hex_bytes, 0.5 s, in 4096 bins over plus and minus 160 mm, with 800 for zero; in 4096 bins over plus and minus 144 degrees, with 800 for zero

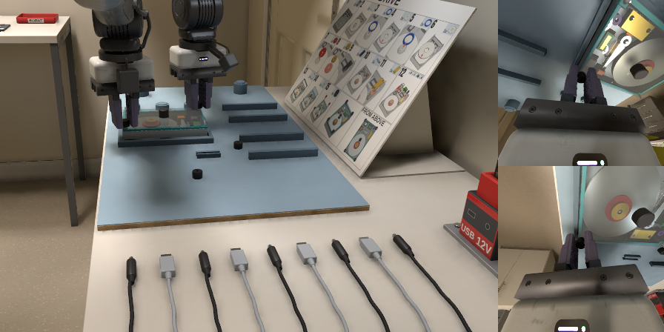R -204 290 854, 0 100 0, 89 0 45, 15. L -88 290 973, 0 100 0, -89 0 -45, 15. Base. Camera 347, 1 40 92, 100 -3 0

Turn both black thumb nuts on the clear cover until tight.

8078018027FE803B1FFEA8008008007FF802B20FEA800800800
